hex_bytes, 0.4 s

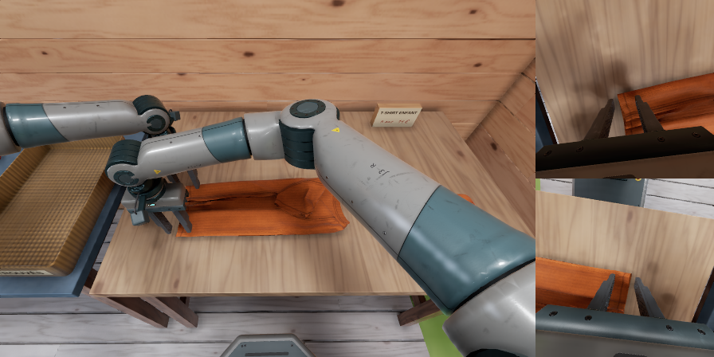R -240 606 318, 7 100 0, -100 7 -3, 44. L -245 606 465, 7 100 0, 100 -7 3, 47. Base. Camera 1440, 0 78 63, 100 0 0

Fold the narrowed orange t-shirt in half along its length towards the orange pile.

7FA81A8BE80D7F4802A788017EE8B97F7801802A22800800800
